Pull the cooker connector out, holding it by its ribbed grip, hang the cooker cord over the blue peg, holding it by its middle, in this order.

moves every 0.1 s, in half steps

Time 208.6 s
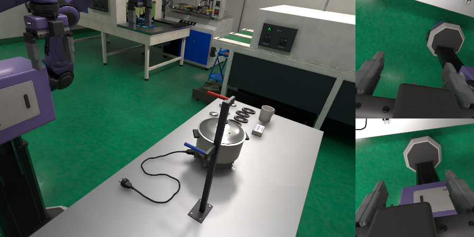C531 R416565419500600500449500414094e356547374 L464553519500600500450500414094e401539481

hold
L505512495500498498500
L516532489499496496496
L531560480499492492500
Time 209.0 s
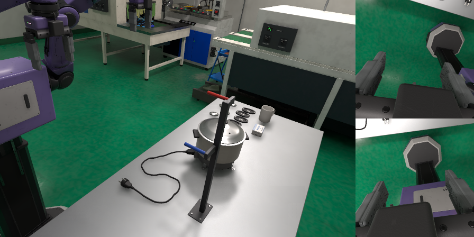C531 R416565419500600500449500414094e356547374 L466556518501600500451500413090e401539479

L544586472498488490497e523530431
L555606466498486486500e527540422
L559618464497484484500e529546422
L550598471498486486500e515532445
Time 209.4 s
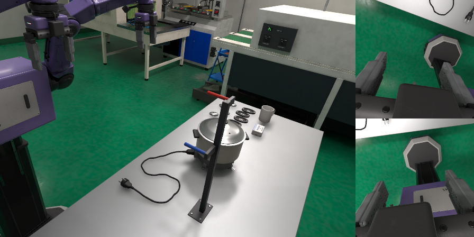C531 R417565419500600500449500414094e356547374 L474573512508600498458502409087e405544468

L531562482e495506481
Le476482512
L504510497500498498497e467472530
L515532491499496496500e476484516
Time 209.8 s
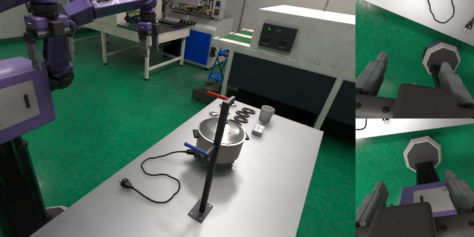C531 R416565419500600500449500414094e356547374 L477578511511599498461503408084e403544467

L533568478498492490500e491500495
L551602467498488488500
L562618461497484484495e511518472
L564624461497484484500e518520473
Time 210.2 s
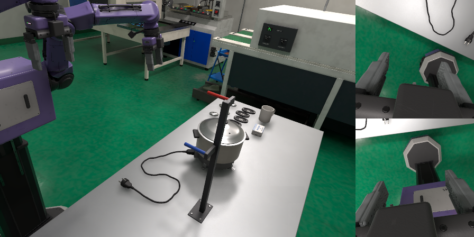C531 R417565419500600500449500414094e356547374 L485594506517599498467504406079e403545465

L563624463497482482500e517514483
L561624463497482484500e524518484
L561624463497482482495e528520487
L563626463497484482500e532518499
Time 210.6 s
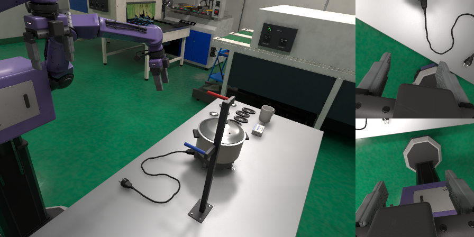C531 R416565419500600500449500414094e356547374 L495613500526597498476504403074e406548463

L564626461497484482497e536516506
L562624461495484483500
L562624461495482483497
L563624463495482483500
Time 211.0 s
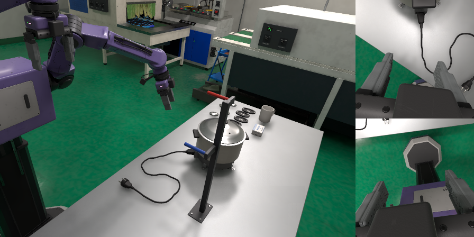C531 R417565419500600500449500414094e356547374 L505633494534594499485504401068e413551463

L563626463497482484500
L563626467497482482500e563558487
L560628470497482482497e563564489
L557630476495482483500e564568495
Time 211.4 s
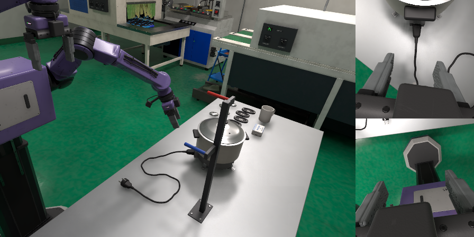C531 R417565419500600500449500414094e356547374 L514653489542591501495503400065e423560461

L554632483495484483500
L551628489495484483500
L546624494497484484500
L538606498498486486500e552562521
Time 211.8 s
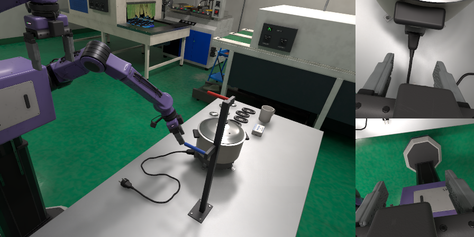C531 R417565419500600500449500414094e356547374 L522674487549587503504501400065e433571463

L529584501498488488500e540550520
L518552501
hold
hold
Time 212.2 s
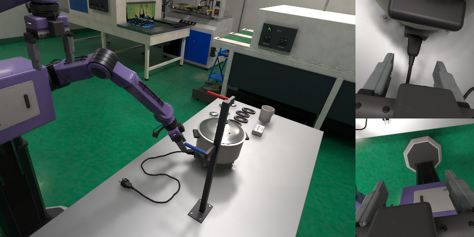C531 R417565419500600500449500414094e356547374 L525682487553585505508501400065e438577465

hold
L500500500
hold
hold
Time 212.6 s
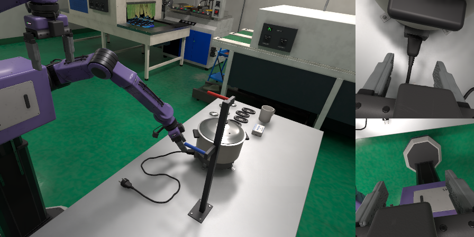C531 R417565419500600500449500414094e356547374 L525682487553585505508500400065e439578465

L511512502500500500495
L519526505500500500488
L530542507
L536548506500502500496
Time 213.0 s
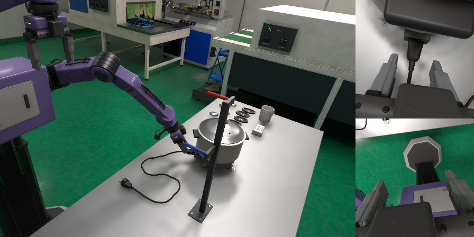C531 R416565419500600500449500414094e356547374 L528687488553585505508500400049e441581466

L536546506
L531540505500502500497
L525534504
L520528501
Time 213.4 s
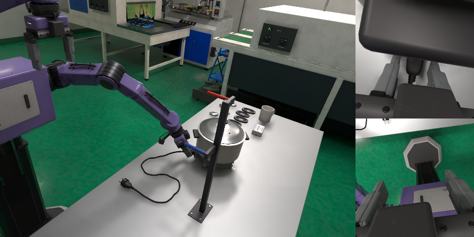C531 R417565419500600500449500414094e356547374 L533693488552585504507500400046e444589468

L514520502
hold
hold
L502500500500500498490
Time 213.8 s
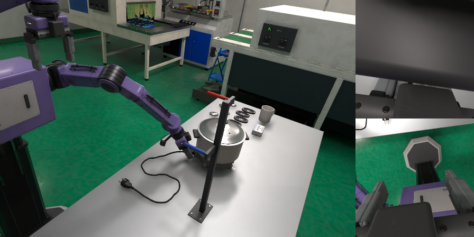C531 R417565419500600500449500414094e356547374 L535695489553585504507500400046e445593468

hold
L500498498
hold
hold
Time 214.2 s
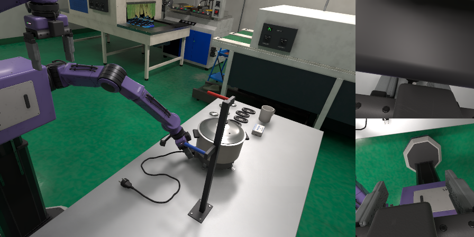C531 R417565419500600500449500414094e356547374 L535695488553585504507500400036e445592469

hold
L500500500500500500464
hold
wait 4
L491500497
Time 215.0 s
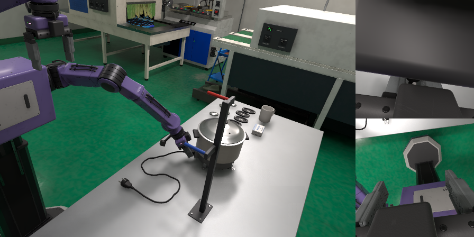C531 R417565419500600500449500414094e356547374 L535695489553585504507500400026e445593469

L481500497
L473498496
L465498496e494474501
L455498496
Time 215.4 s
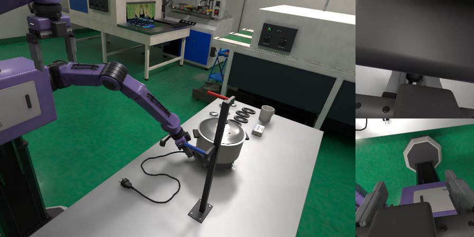C531 R418565419500600500449500414094e356547374 L535695489554584504507500400026e445590469

L448498495
L450498494
L459498495
L479498497
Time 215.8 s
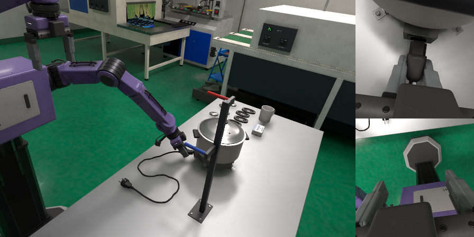C531 R416565419500600500449500414094e356547374 L528695488554584504507500400026e444587470

hold
hold
hold
hold
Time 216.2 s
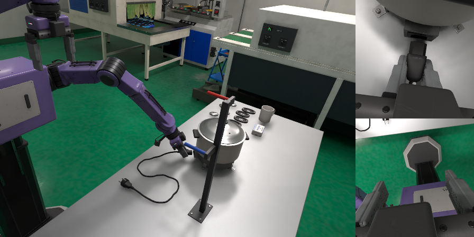C531 R417565419500600500449500414094e356547374 L528696488553585504507500400026e444586470

L493496497499500504500
L489500498498500513500e499504494
L484508499498500523500e497516482
L480516499499500529500
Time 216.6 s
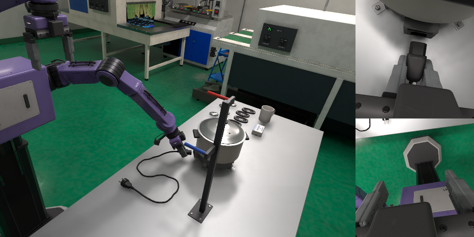C531 R416565419500600500449500414094e356547374 L527695487549587503507499400026e444587469

L480520499499500533500
L480522501499500533500
L484520501499498529500
L490516502498498523500
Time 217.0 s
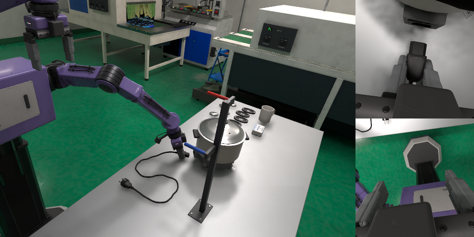C531 R416565419500600500449500414094e356547374 L524699487533594502507500400027e444593466

L494510501
hold
hold
hold
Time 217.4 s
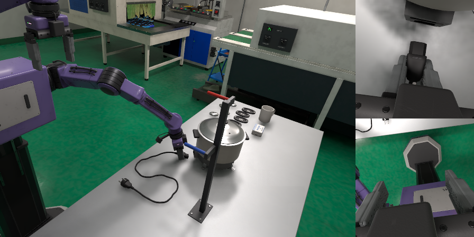C531 R417565419500600500449500414094e356547374 L523700488528596502507500400027e445595467

hold
hold
hold
L500500500500500500518
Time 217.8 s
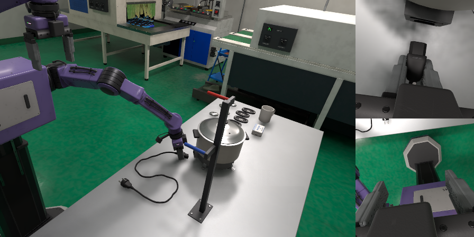C531 R417565419500600500449500414094e356547374 L523700488528596502507500400027e445595467

hold
hold
hold
L498496500
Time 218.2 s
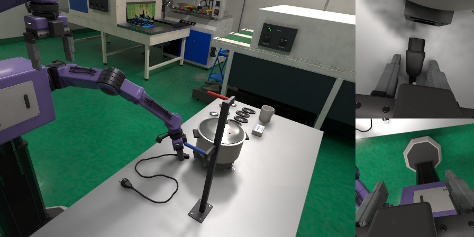C531 R417565419500600500449500414094e356547374 L523700488528596502507500400045e445595467

L494480499501500504500
L485458494499498506504
L468434481498494513500
L451424460497492519497
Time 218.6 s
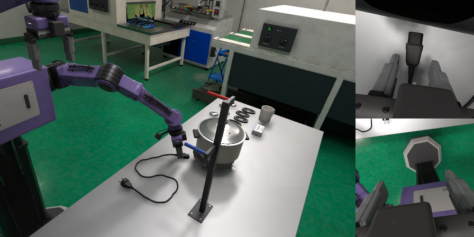C531 R417565419500600500449500414094e356547374 L520693486524597502509500400049e443591465

L438438432497490521500e459454448
L429462407498490523500e455472439
L427486391498490523500e452486435
L425498383498490523495e456492443
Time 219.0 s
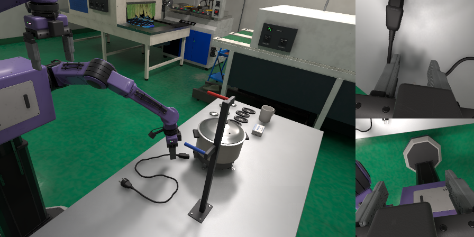C531 R416565419500600500449500414094e356547374 L510687472513599501514499401041e436584457

L427504383497490521500e465486461
L430506390497490521500e474480480
L444502410499492516500e485476494
L458502430498496513500e494480503
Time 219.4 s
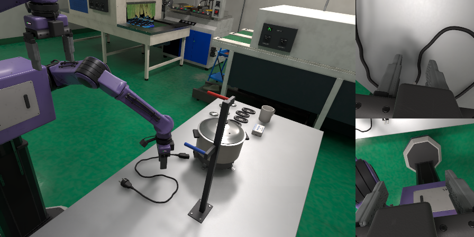C531 R416565419500600500449500414094e356547374 L499688456503600501520500402041e431582452

L475500458
R500500500
hold
hold
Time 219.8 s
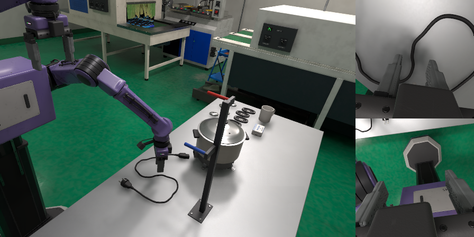C531 R417565419500600500449500414094e356547374 L497688452500600500520500402041e431580452

hold
L498516500500498500496
L498532500500498500493
L496548503
L498552502500498500500
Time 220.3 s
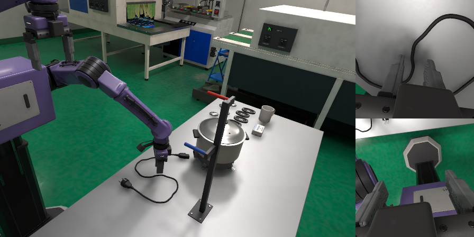C531 R416565419500600500449500414094e356547374 L497692452500600500521500402034e432582452

L498548502
L498544502500498500496
L500538500
L500532500
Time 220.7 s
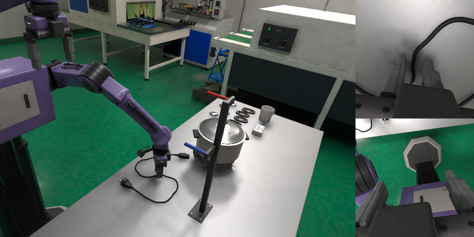C531 R417565419500600500449500414094e356547374 L496699452500600500522500402030e434587453

L500522500
hold
hold
L500502500500500500490
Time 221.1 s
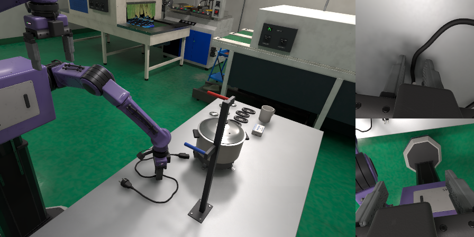C531 R416565419500600500449500414094e356547374 L497702452500600500522500402030e435589453

hold
hold
hold
L500502500500500500480
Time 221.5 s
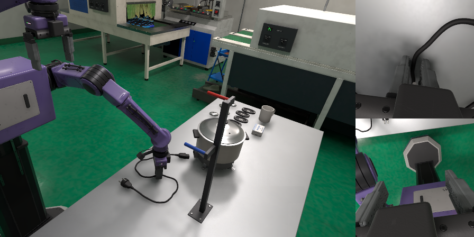C531 R416565419500600500449500414094e356547374 L496702452500600500522500402019e435589453

hold
hold
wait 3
L500484500500508498500
L500464500501516494500
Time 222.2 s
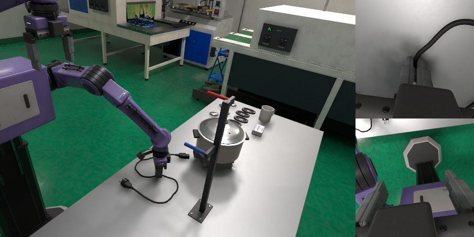C531 R416565419500600500449500414094e356547374 L496701452500600500521500402006e435589453

L504434499502528489500
L502412500504538487500
L506398497504544485500
L505392493505546483500e459416511
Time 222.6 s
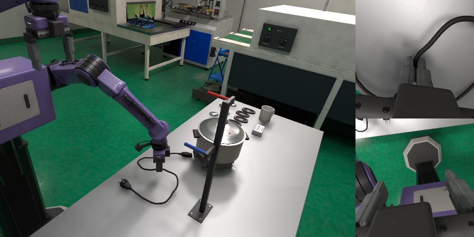C531 R417565419500600500449500414094e356547374 L497690452507600501503500400006e430579453

L508392488505546483500e461414523
L509392482503548483500
L512394478503548483500
L514394473503548483500
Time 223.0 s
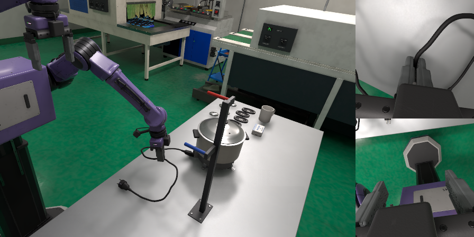C531 R417565419500600500449500414094e356547374 L499673450517599499477503403006e424565456

L515396467505548483500
L516398463505548483500
L517400457505548483500
L518402452503548483500
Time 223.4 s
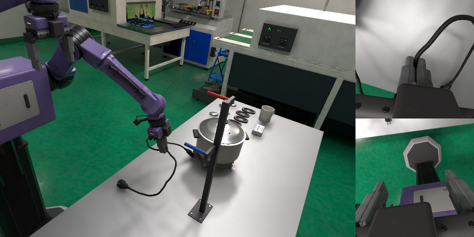C531 R416565419500600500449500414094e356547374 L501656444525597496453509412006e418557459

L521402448503548481500
L522404441503548481500
L524404439503548481500
L523406435503548483500
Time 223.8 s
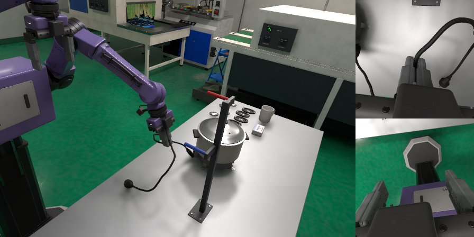C531 R417565419500600500449500414094e356547374 L504641435533594490433516427006e414552461

L525406433503548483500e491488510
L523408433503548483500e495492509
L523408431503548481500
L523408431503548481500
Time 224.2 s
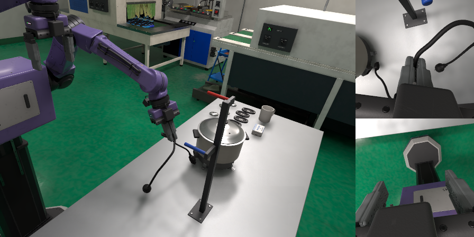C531 R417565419500600500449500414094e356547374 L508627425538591483418524448006e413551463

L523410433503546481500
L522414437503544483500
L518428448502536486500
L514446461502528489500
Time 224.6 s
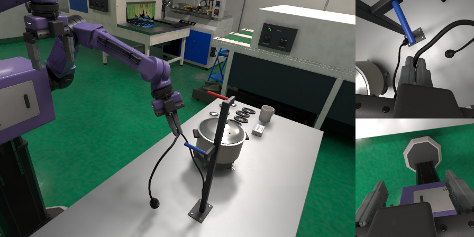C531 R417565419500600500449500414094e356547374 L512613414541588475411533469006e415551465

L506466477
hold
L501492496
hold
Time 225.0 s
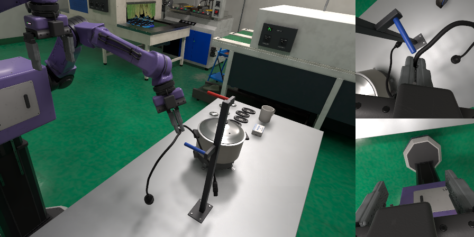C531 R417565419500600500449500414094e356547374 L513609411541587472410535476006e416551466

hold
hold
hold
hold
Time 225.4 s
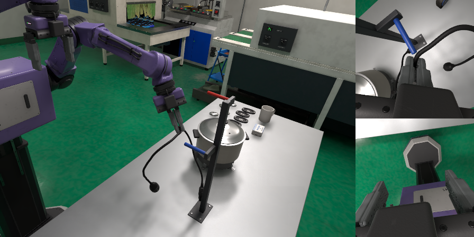C531 R417565419500600500449500414094e356547374 L513609411541587472410535476006e416552465

hold
hold
hold
hold
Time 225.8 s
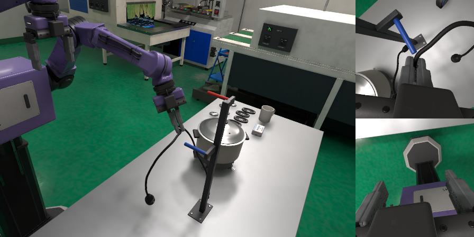C531 R417565419500600500449500414094e356547374 L513609411541587472410535476006e416552465

hold
hold
hold
hold
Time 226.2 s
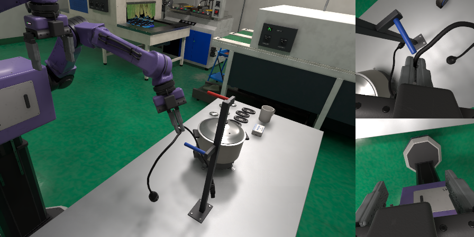C531 R417565419500600500449500414094e356547374 L513609411541587472410535476006e416552465

hold
hold
hold
hold
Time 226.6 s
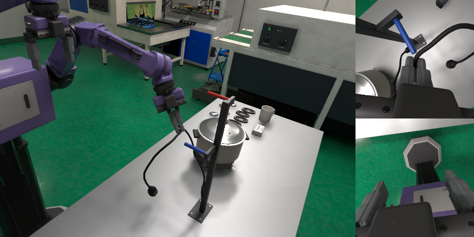C531 R417565419500600500449500414094e356547374 L513609411541587472410535476006e416552465

hold
hold
hold
hold
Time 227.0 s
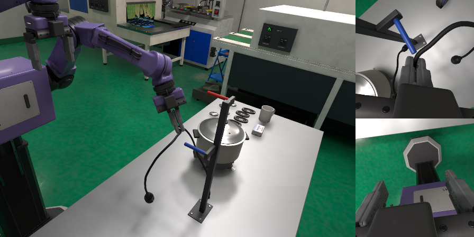C531 R417565419500600500449500414094e356547374 L513609411541587472410535476006e416552465

hold
hold
hold
hold
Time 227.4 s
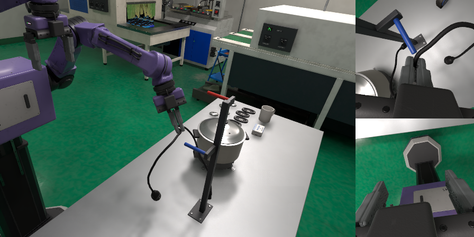C531 R417565419500600500449500414094e356547374 L513609411541587472410535476006e416552465

hold
hold
hold
hold
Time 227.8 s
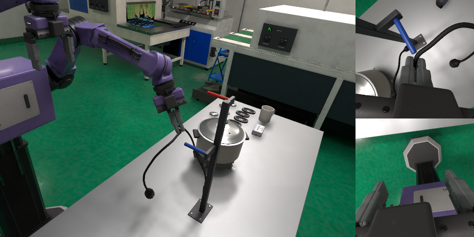C531 R417565419500600500449500414094e356547374 L513609411541587472410535476006e416552465

hold
hold
hold
hold
